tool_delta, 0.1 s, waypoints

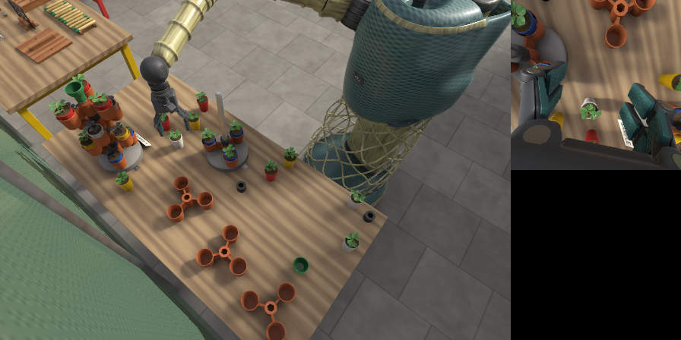R -306 885 703, 7 97 -23, -96 1 -28, 84. Base. Camera 1129, 0 86 50, 100 0 0

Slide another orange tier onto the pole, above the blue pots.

R528534564500502497500 B500500500
